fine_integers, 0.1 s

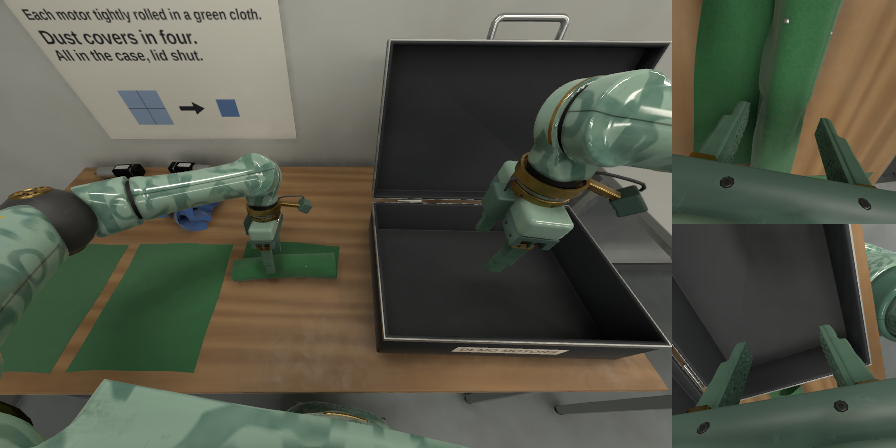R 399 -197 234, 0 1 -100, -100 0 0, 66. L 429 205 46, -28 -4 -96, -95 -15 29, 64. Base. Head 8 52. Camera 140 11 569, 62 9 -78, 15 -99 0
39942,-19692,23361,-22130,22189,13,6570,42869,20468,4642,22128,-18916,-2857,6381,0,0,0,1478,8991

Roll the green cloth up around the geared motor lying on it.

39940,-19689,23359,-22131,22190,8,6570,42683,20432,4826,22842,-19521,-1820,6381,17,-20,-2,1456,8983
